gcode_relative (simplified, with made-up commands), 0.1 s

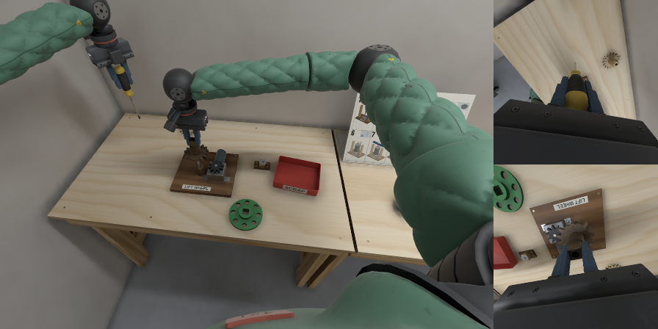R 721 -25 191, 0 0 -100, 42 91 0, 21. L 923 149 332, 0 0 -100, 47 -88 0, 29. Base. Head -18 49. Camera 142 -23 721, 61 -20 -76, -31 -95 0

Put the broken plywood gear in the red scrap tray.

T1 G91 G1 X-1.9 Y-5.8 Z8.9 A0.0 B0.0 C0.0 S0.7
T2 G91 G1 X0.0 Y0.0 Z0.0 A0.0 B0.0 C0.0 S0.5
